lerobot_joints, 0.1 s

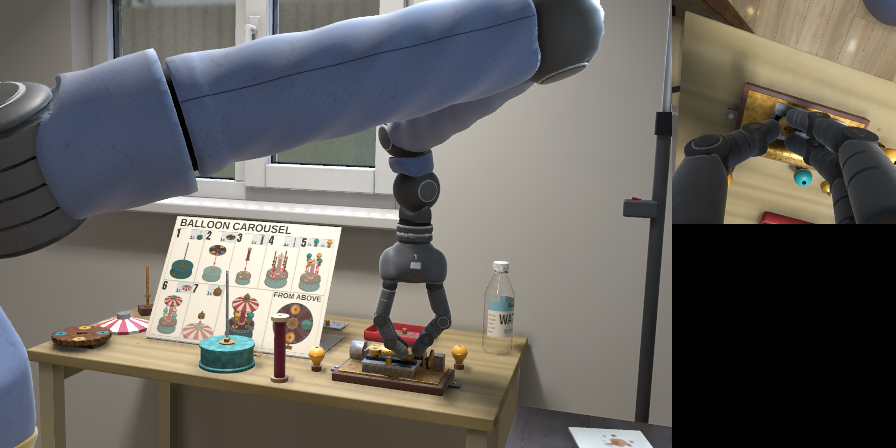R joints 116 48 -125 102 -71 14 31, 766 -377 71, 0 1 -100, -33 94 1, 4, tips 0 -15 175, 15 11 177, -15 12 176. Torso joints 456. Camera -418 -803 446, 89 43 -14, 43 -90 2
{"j1.pos": 116.2, "j2.pos": 48.0, "j3.pos": -125.4, "j4.pos": 101.9, "j5.pos": -71.2, "j6.pos": 13.7, "j7.pos": 31.4, "grip.pos": 3, "thumb_x.pos": 0.0, "thumb_y.pos": -14.9, "thumb_z.pos": 175.3, "index_x.pos": 15.2, "index_y.pos": 11.4, "index_z.pos": 176.5, "middle_x.pos": -15.2, "middle_y.pos": 11.9, "middle_z.pos": 176.2, "t1.pos": 456.2}

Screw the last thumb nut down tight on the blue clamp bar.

{"j1.pos": 115.1, "j2.pos": 48.5, "j3.pos": -123.8, "j4.pos": 101.8, "j5.pos": -72.1, "j6.pos": 13.3, "j7.pos": 52.0, "grip.pos": 0, "thumb_x.pos": 0.0, "thumb_y.pos": -10.4, "thumb_z.pos": 174.4, "index_x.pos": 15.2, "index_y.pos": 10.5, "index_z.pos": 176.6, "middle_x.pos": -15.2, "middle_y.pos": 11.1, "middle_z.pos": 176.8, "t1.pos": 454.5}
